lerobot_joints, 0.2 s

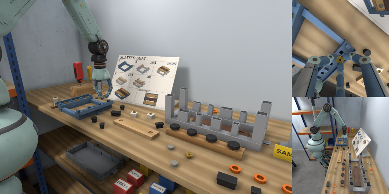R joints -3 32 113 -1 30 84, 445 20 76, 0 0 -100, 16 -99 0, 19, tips 0 -17 145, 16 8 146, -15 9 146. Torso joints 307. Base. Camera -107 -726 354, 74 60 -30, 63 -78 -2
{"j1.pos": -2.6, "j2.pos": 31.8, "j3.pos": 113.3, "j4.pos": -0.5, "j5.pos": 29.6, "j6.pos": 84.0, "grip.pos": 13, "thumb_x.pos": 0.0, "thumb_y.pos": -16.8, "thumb_z.pos": 145.3, "index_x.pos": 15.9, "index_y.pos": 8.1, "index_z.pos": 146.0, "middle_x.pos": -15.3, "middle_y.pos": 8.9, "middle_z.pos": 146.2, "t1.pos": 306.8, "forward.pos": 0.0, "left.pos": 0.0, "turn_left.pos": 0.0}

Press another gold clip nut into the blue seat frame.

{"j1.pos": -2.0, "j2.pos": 33.1, "j3.pos": 112.8, "j4.pos": -0.4, "j5.pos": 28.8, "j6.pos": 90.8, "grip.pos": 3, "thumb_x.pos": 0.0, "thumb_y.pos": -10.6, "thumb_z.pos": 142.6, "index_x.pos": 5.6, "index_y.pos": 3.1, "index_z.pos": 140.7, "middle_x.pos": -4.4, "middle_y.pos": 4.5, "middle_z.pos": 141.2, "t1.pos": 306.8, "forward.pos": 0.0, "left.pos": 0.0, "turn_left.pos": 0.0}
